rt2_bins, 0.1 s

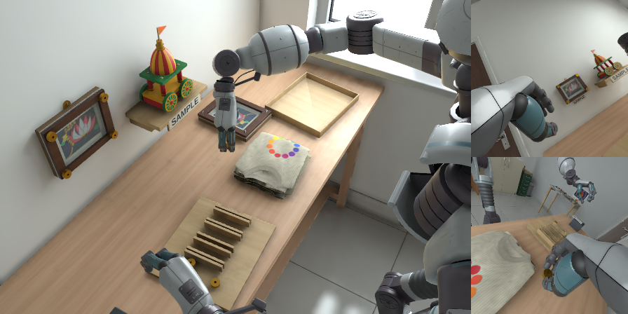R 708 -69 115, 0 0 -100, -41 91 0, 15, tips 21 40 153, 34 78 155, 9 74 154. L 534 472 248, 75 -16 -64, -63 13 -77, 24, tips 21 -35 153, 30 -80 155, 6 -80 155. Base. Camera 115 820 1112, 38 -60 -71, -85 -53 -1

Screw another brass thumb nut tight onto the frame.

0 129 110 128 128 128 133 254 128 128 128 128 128 128 128 128 128 128 128 128 128 128 128 203 128 128 128 128 128 128 128 128 128 128 128 128
